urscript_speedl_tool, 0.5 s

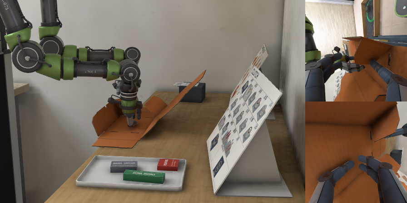R -72 463 1665, 12 70 70, 19 -71 68, 9, tips 0 -13 145, 12 13 147, -12 13 147. L -116 407 1764, -19 38 -90, 29 90 32, 66, tips 0 42 145, 12 -41 147, -12 -41 147. Base. Camera 1367, 0 23 97, 100 1 0

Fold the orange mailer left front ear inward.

speedl(in_tool([0.000, 0.000, 0.000, 0.00, 0.00, 0.00]), a=5) # right
rq_move(167) # right
set_thumb([0.000, 0.000, 0.000]) # right
set_index([0.000, 0.000, 0.000]) # right
set_middle([0.000, 0.000, 0.000]) # right
speedl(in_tool([0.013, 0.000, 0.022, 0.02, 0.05, -0.02]), a=5) # left
rq_move(122) # left
set_thumb([0.000, 0.000, 0.002]) # left
set_index([0.000, 0.000, 0.000]) # left
set_middle([0.000, 0.000, 0.000]) # left
set_base([0.000, 0.000, 0.000])
